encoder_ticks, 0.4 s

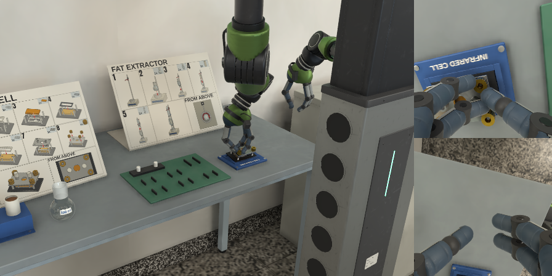R joints 21 -19 106 28 -58 132, 389 -290 142, 0 0 -100, -95 -32 0, 20, tips 0 -19 146, 12 18 146, -12 18 146. L joints -47 4 70 -31 -91 -57, 364 -12 54, -1 -8 -100, 33 94 -8, 0, tips 0 6 144, 12 -16 149, -12 1 142. Torso joints 803. Base. Camera -679 854 681, 75 -53 -40, -57 -82 2
2281,1837,3256,2371,1388,3549,20,0,-19,146,12,18,146,-12,18,146,1514,2097,2839,1693,1010,1394,0,0,6,144,12,-16,149,-12,1,142,803,0,0,2048

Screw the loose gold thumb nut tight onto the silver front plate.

2281,1836,3258,2370,1388,3549,20,0,-19,145,12,19,147,-12,18,146,1522,2005,2938,1648,1394,818,0,0,2,143,12,-2,144,-12,-2,144,803,0,0,2048
